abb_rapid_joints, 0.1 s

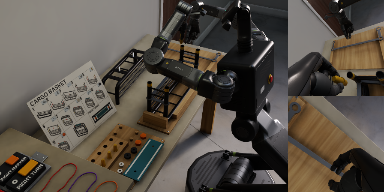R joints 100 57 -85 56 -79 93 -97, 575 -429 101, -9 77 -63, 7 -62 -78, 19, tips 15 30 124, 24 64 126, 6 64 125, -10 41 66, -21 39 59. L joints 107 6 -60 96 76 -90 34, 454 -113 303, -1 1 -100, -60 80 1, 5, tips 16 -32 124, 16 -58 126, 7 -45 63, -10 -43 56, -22 -41 51. Torso joints 152. Base. Camera -332 1403 1180, 45 -66 -60, -83 -56 0
T_ROB_R: MoveAbsJ [99.6,56.9,-85.2,55.6,-78.8,93.1,-97.4], vmax, fine, tool0;
T_ROB_R: g_MoveTo 19.2;
T_ROB_R: Set_thumb [14.7,30.0,124.0];
T_ROB_R: Set_index [23.9,64.4,125.9];
T_ROB_R: Set_middle [5.9,64.0,124.9];
T_ROB_R: Set_ring [-9.7,40.7,66.1];
T_ROB_R: Set_little [-21.1,39.4,59.3];
T_ROB_L: MoveAbsJ [107.0,6.3,-59.7,95.7,76.4,-90.4,33.8], vmax, fine, tool0;
T_ROB_L: g_MoveTo 4.9;
T_ROB_L: Set_thumb [15.8,-31.7,123.8];
T_ROB_L: Set_index [15.7,-58.1,125.7];
T_ROB_L: Set_middle [6.5,-45.1,62.6];
T_ROB_L: Set_ring [-9.8,-43.0,55.7];
T_ROB_L: Set_little [-21.9,-41.3,51.2];
Set_torso [151.5];
Set_base [0.0,0.0,0.0];

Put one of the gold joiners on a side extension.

T_ROB_R: MoveAbsJ [99.7,56.9,-85.2,55.8,-78.8,93.2,-97.3], vmax, fine, tool0;
T_ROB_R: g_MoveTo 19.0;
T_ROB_R: Set_thumb [14.8,30.5,124.0];
T_ROB_R: Set_index [24.0,64.3,125.9];
T_ROB_R: Set_ring [-9.8,40.7,66.2];
T_ROB_R: Set_little [-21.7,39.5,58.6];
T_ROB_L: MoveAbsJ [106.0,3.1,-61.6,93.5,73.7,-88.2,34.1], vmax, fine, tool0;
T_ROB_L: g_MoveTo 0.0;
T_ROB_L: Set_thumb [17.8,-44.7,119.8];
T_ROB_L: Set_index [17.6,-45.0,120.9];
T_ROB_L: Set_middle [6.5,-45.1,62.4];
T_ROB_L: Set_ring [-9.9,-43.2,55.3];
T_ROB_L: Set_little [-21.5,-41.3,51.2];
Set_base [-0.1,0.1,0.0];
